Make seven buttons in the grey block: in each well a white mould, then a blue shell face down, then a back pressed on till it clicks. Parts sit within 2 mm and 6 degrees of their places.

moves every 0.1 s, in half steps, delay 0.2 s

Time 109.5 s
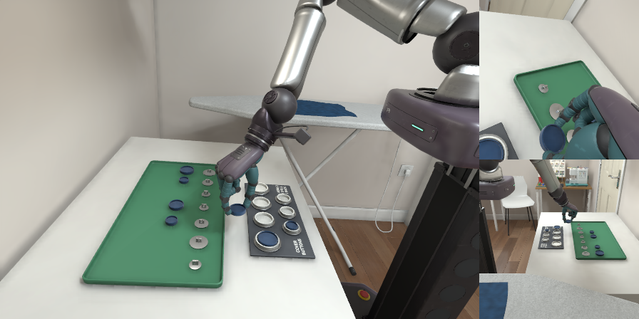C526 R507587373505599491417499444020t515522624i515569626m507545563r490543556l478542551e551471449

R554514535
R533514519
R518512510
hold
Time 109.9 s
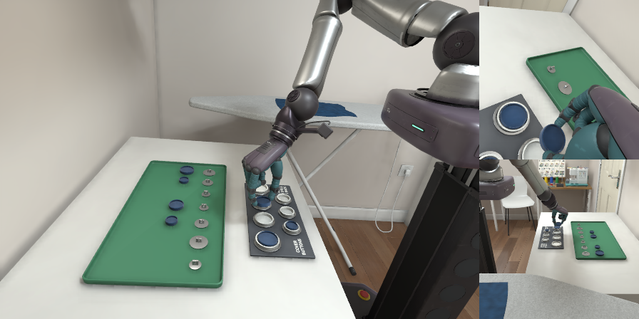C526 R520588382507599488415500448020t515522624i515569626m507545563r490543556l478542551e564475462

hold
hold
hold
R500522500
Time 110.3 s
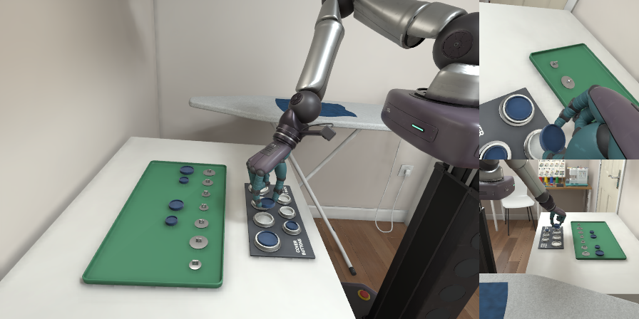C526 R522590383507599488415500448020t515522624i515569626m507545563r490543556l478542551e566477463

R500544498
R500554498
R500546500
R502532502
R502520502
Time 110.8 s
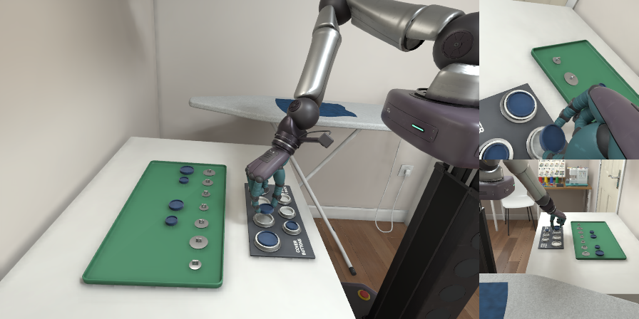C526 R522595383508599488415500448020t515522624i515569626m507545563r490543556l478542551e565482464

hold
R500506500
hold
hold
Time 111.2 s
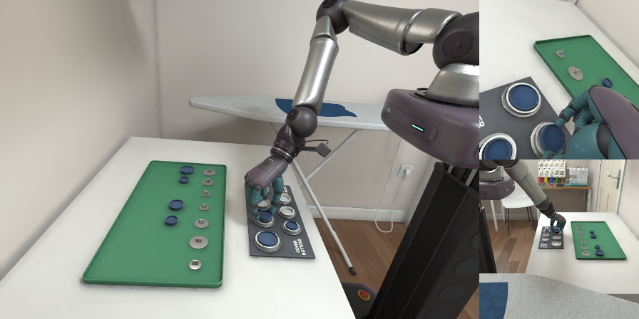C526 R522600383508599488415500448020t515522624i515569626m507545563r490543556l478542551e564487465

Rt502509499
hold
hold
R502500500505500503500t501506499i500494499
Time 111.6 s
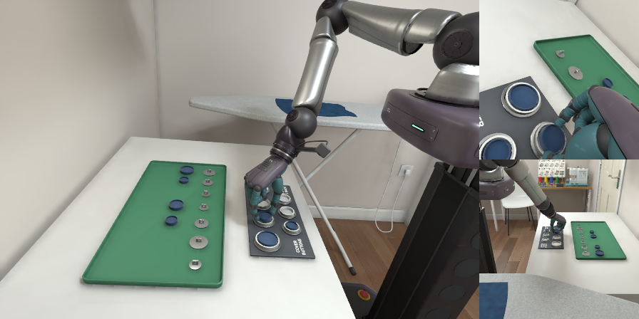C526 R522600383507599488415500448021t515521624i516569626m507545563r490543556l478542551e564488465

R502498500507500505500t500502500i500499500
R502492500t499499500i500502500
R500484500504500501500t499496500i500504500
R493472497t499494500i500507500m500500501r500499501l500500501
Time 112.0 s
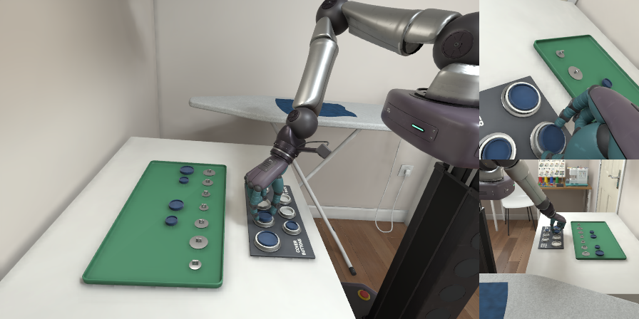C526 R522600383506599489415500448021t516521625i515569626m507545563r490543556l478542551e564488465

R479464495502500502500i500507500m500499505r500498504l501498503
R452460491504500501500t500499500i500504500m500499506l501498505e469448466
R424462489505500503500m500500506r500498507l500499503e452446448
R395468485507500503500m500500506r500499505l500499502e435442431
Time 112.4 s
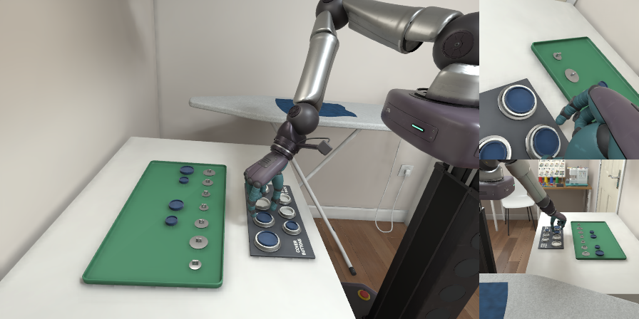C526 R520596383505599491415500448030t514515625i515576626m507545564r490542557l478541552e563483463

R374474482507500505500m500500505r500500504l500500502e425444414
R362480480507500505500m500499504r500500502e418452399
R355488479507500505500r500500502l500500502e420464395
R355496479507500505500r500500502l500500502e423478390
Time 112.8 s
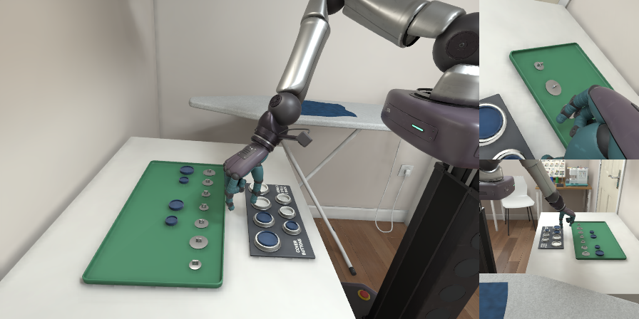C526 R505591382504600495415501448029t515516625i515577626m507544572r490540564l478539556e553474453

R360504480505500505500e427492390
R378514482505500505500e437508402
R403520486l501500501
R436524491503502504500
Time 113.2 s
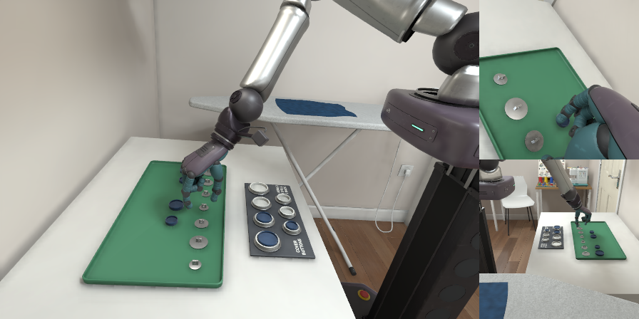C526 R481591379502600498415501448029t515516625i515577626m507543574r490540566l478539558e540469436

R463522495
R484514498
hold
R500502500
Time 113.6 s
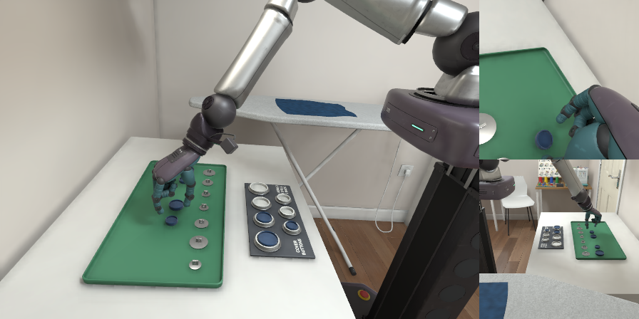C526 R468594377501600500415500448029t515516625i515577626m507543574r490540566l479539559e534472426

hold
hold
R502518500t500506500i499494500
R502536500
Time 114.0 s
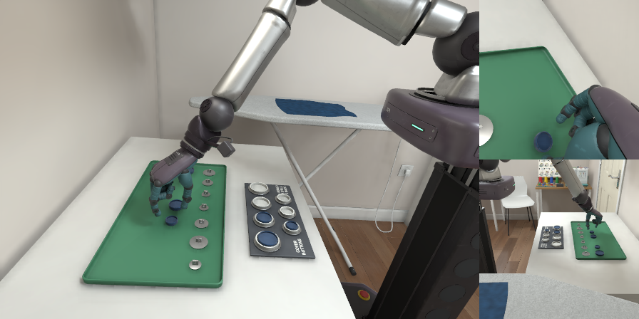C526 R467595377500600500414500448029t515516625i515577626m507543574r490540566l479539559e533474425

R502544500i500494500
R502538502t500505500i500493500
R502524502t500505500i500493500
Rt500505500i500493500
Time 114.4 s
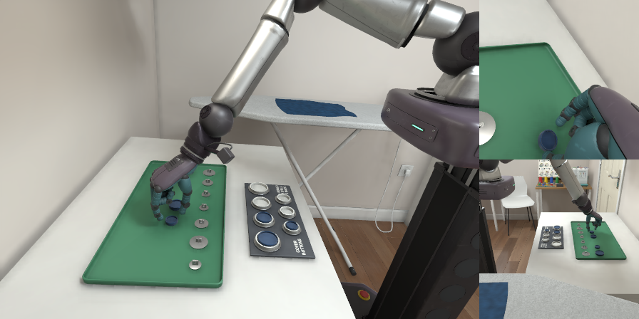C526 R467600377500600500414500448021t515522625i515572626m507543574r490540566l479539559e532478426

Rt500505500i501493500
Rt500503499i500495499
Rt500507498i501492497m500500499r500500498l500500499
Rt501510497i502489496m500500497r500500497l500500497
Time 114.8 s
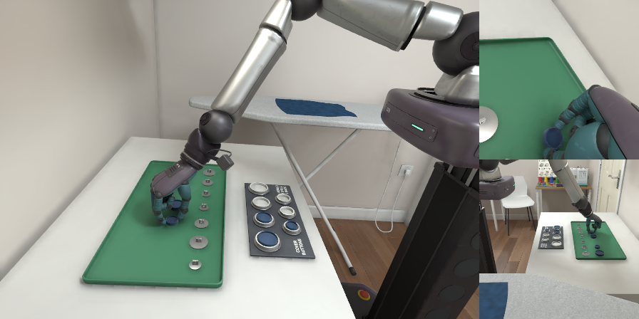C526 R467603377500600500414500448014t515525625i515566627m507543574r490540566l479539559e532481427

hold
Rt501510498m500500497r500500497
Rm500500497r500500497l501501498
Rm500500497l501501498
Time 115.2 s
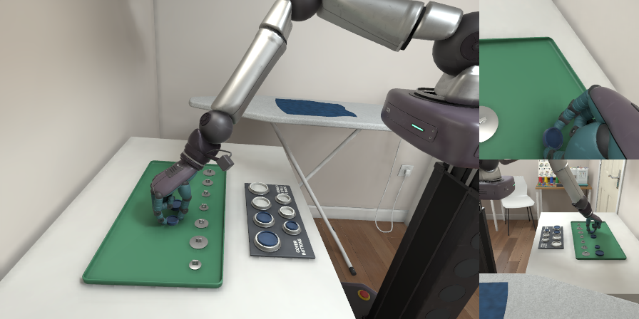C526 R467603377500600500414500448013t515526624i515564625m507543571r490540563l479540557e532481427

R502492500i501491498m500500497r500500497l500501498
R502478500
R512464502m500500497r500500497l500500498
R531454507498500498500
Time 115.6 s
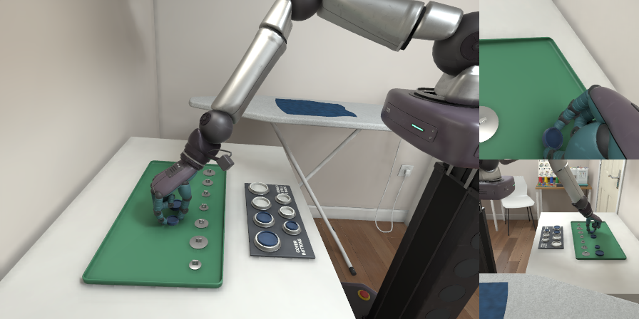C526 R467603377500600500414500448013t515526624i515565625m507543568r490540560l479541554e532481427

R563450515m500500497r500501498l500501498
R595452524495500497500
R620458529493500495500
R634464531491498495500m500501499r499501499l500500499e582480605
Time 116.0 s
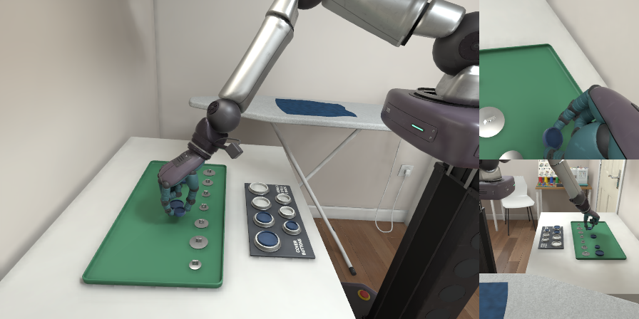C526 R473596378501600499414500448013t515526624i515565626m507543565r491541558l479541552e535475430

R640470532491498495500e588492604
R640474532491500495500e596498601
R642478531493500495500t502510498m500501499r500501499e599500593
R642482532493500493500e604504586
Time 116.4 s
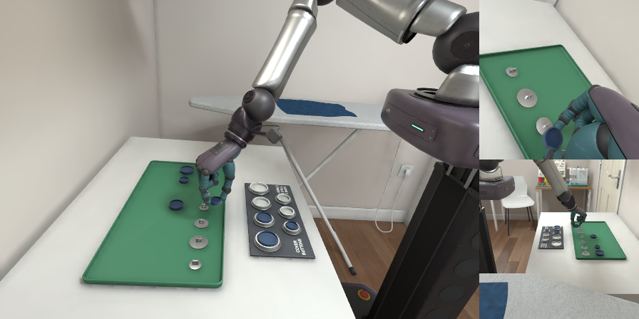C526 R494590383503600495415500448013t515526624i515565626m507544563r490542557l478541551e547471446

R642488532493500493500e607508579
R640492532491500495500e614512574
R630498529491500495500e608516561
R611506524e597518552
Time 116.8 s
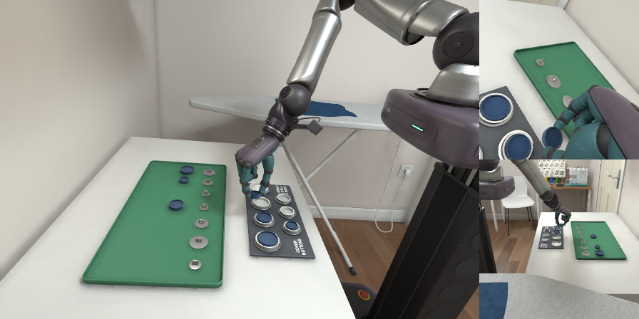C526 R520587389506599490414500448014t516526624i515565626m507545563r490542556l478541551e569472464

R583512516495498497500e572522536
R554514510
R531514505
hold
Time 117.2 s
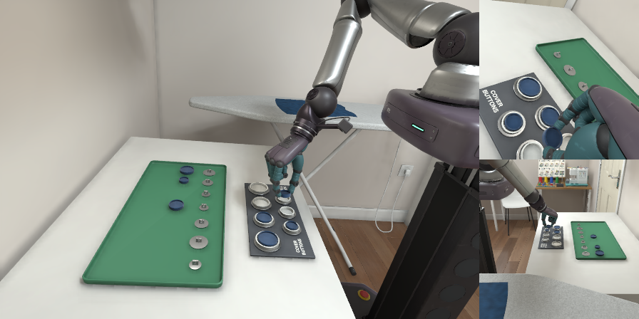C526 R535588392507599487415500448014t516526624i515565626m507545563r490542556l478541551e581475470

hold
hold
R502500500
hold
Rt499509498i501490498
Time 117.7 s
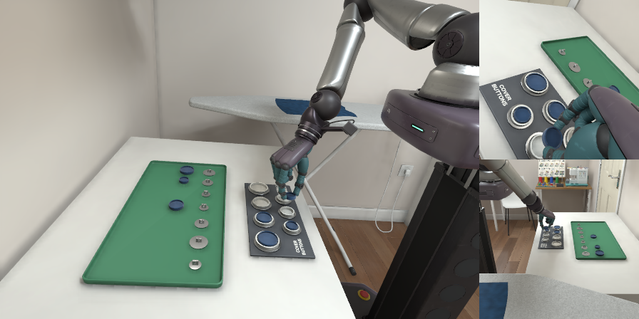C526 R537590392508599487415500448014t516526624i515565626m507545563r490542556l478541551e584477472

hold
R502500498
hold
hold
hold
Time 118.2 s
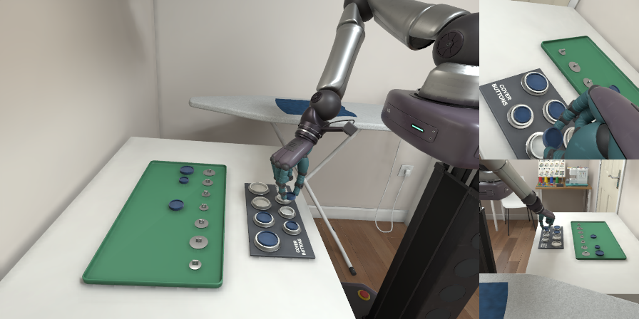C526 R537590392508599487415500448013t515526624i515565626m507545562r490542556l478541551e584477472

R502522498
R502544498
R502554498
R502548500
R500532500
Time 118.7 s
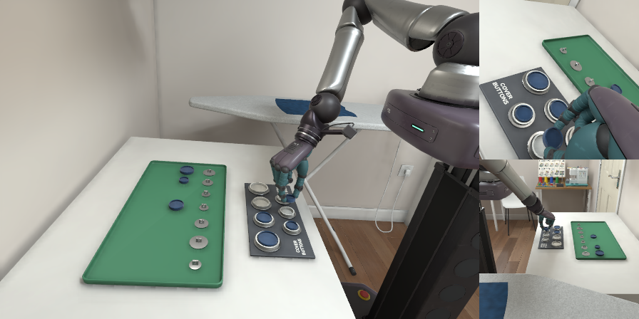C526 R537594392508599487415500448013t515526624i515565626m507545562r490542556l478541551e584484473

R500520502
hold
R500506502
hold
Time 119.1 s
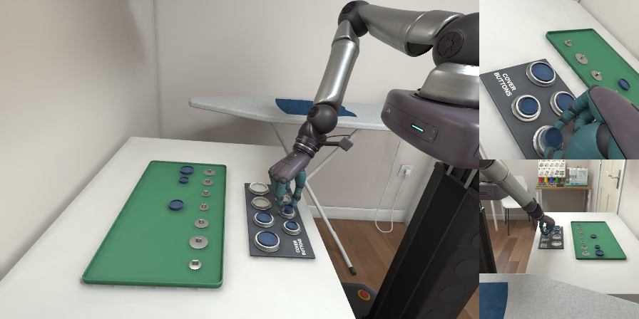C526 R537599392508599487415500448013t515526624i515565626m507545562r490542556l478541551e583488473

hold
R502500498504500501500t501507499i501492498
R502498498507502503500t500502500i500497500
R502492498t500499500i500501500
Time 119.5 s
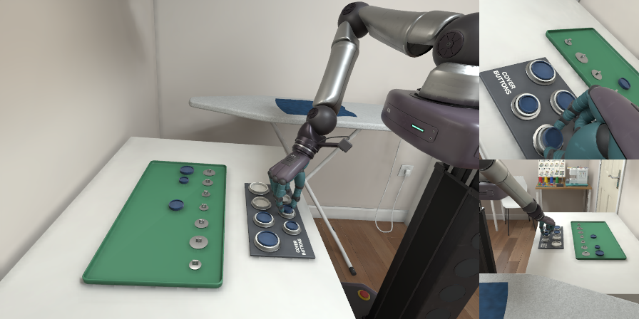C526 R537600392508599487415500448013t515526624i515565626m507545562r490542556l478541551e583489474

R500486498t500497500i500503500
R492476499502500502500t500495500i500505500
R482468499t500485500i500517499m500499505r500500503l500500503
R457466498502500502500t500489499i500514499m500499506r500499504l500499503
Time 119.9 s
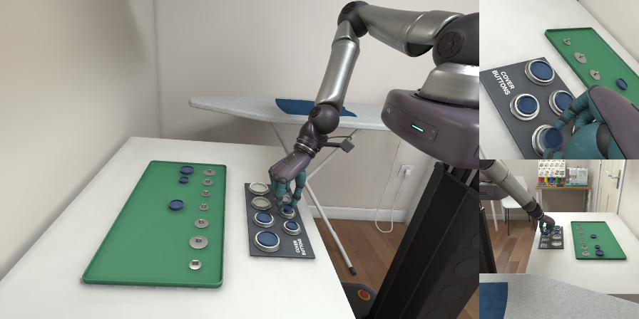C526 R537599392507599489414500448017t514524625i515567626m507545562r490542556l478541551e583488473

R431466496504500501500t500493499i500509499m499500506r500498507l501498506e447452469
R404470496505500503500m499500506r500499504l500499504e429450458
R386474497505500503500m499500505r500500504l500500503e417448446
R374478496505500505500m500499505r500500502l500500502e414452440
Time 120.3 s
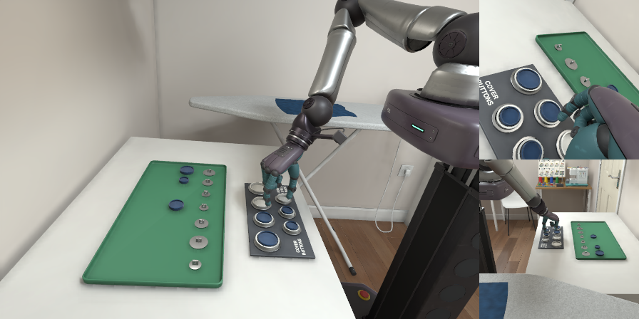C526 R529593392506599491414500448035t514513624i515581625m506544569r490541561l478540555e578481470

R370484497505500505500r500500502e413458432
R370488497507500505500r500500502e414466428
R370492497r500500502l501500501
R370496495505500503500r500499501
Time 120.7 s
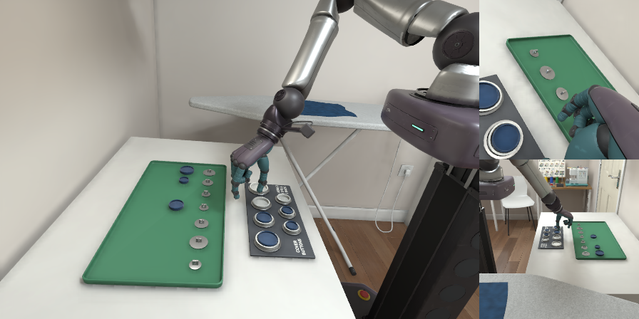C526 R509590392504600494415500448034t514513624i515581625m506543574r490541564l478540558e564473461

R368500497505500505500
R370506497507500505500l500499501
R376510498507500505500
R393516498
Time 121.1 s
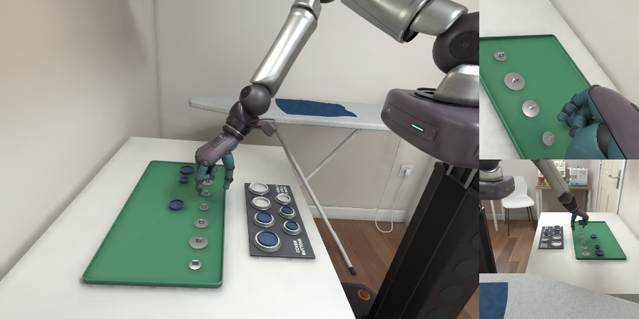C526 R487590392502600497415500448034t514513624i515581625m506543574r490540566l479540559e551469448

R415520496505500503500
R443522498
R467520499
hold
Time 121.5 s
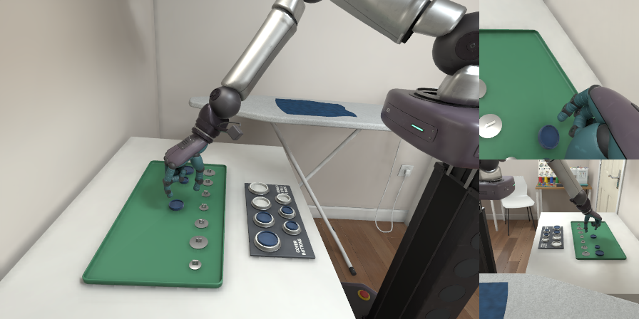C526 R470593392501600500415501448034t514513624i515581625m506543574r490540566l478539560e540471436

R496506501
hold
hold
R500518502t500505500i500495500
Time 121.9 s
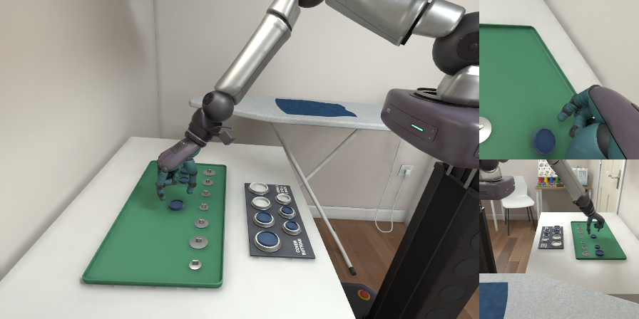C526 R467596392500600500415500448034t514513624i515581625m506543574r490540566l478539560e537474433

R500536502
R500544502i500495500
R500538500t500504500i500495500
Ri500495500
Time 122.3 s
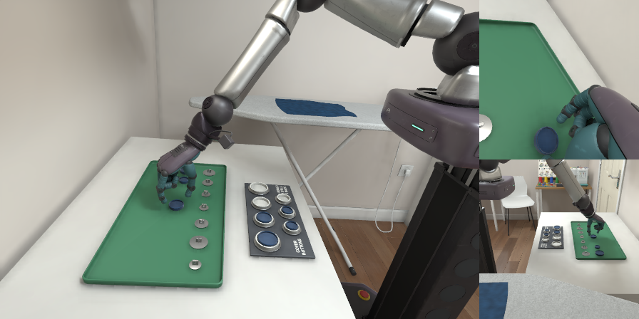C526 R467599392500600500415500448028t514516624i515577625m506543574r490540566l478539560e537476434

R502510500t500503500i500495500
Rt500503500i500495500
Rt500503500i500495500
R502500500t500503501i500495500
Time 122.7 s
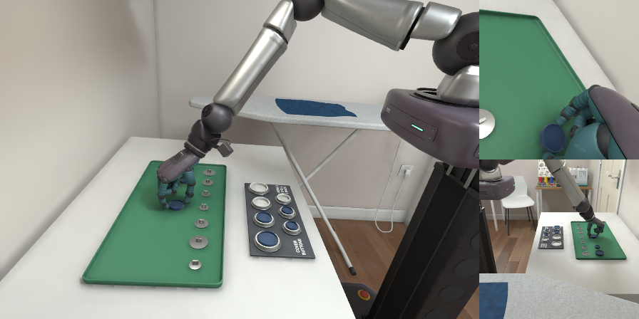C526 R467603392500600500415500448022t515520624i515572625m506543574r490540566l478539560e536481435

Rt501500500i500498499
Rt501505499i501493498m500500499r500500499l500501499
Rt501508498i501491498m500500497r500500497l501500497
Rl501501497
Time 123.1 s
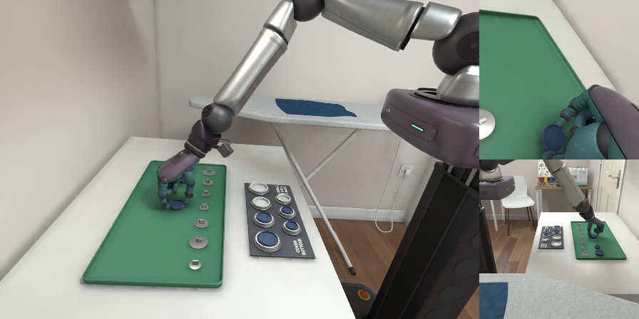C526 R467603392500600500415500448021t515521624i515570625m506543574r490540566l478539560e536481435

Rm500500497r500500497
R502492500m500500497r500500497l501501497
R502480500m500500497
R510464502498500500500m500500497r500500497l500500498
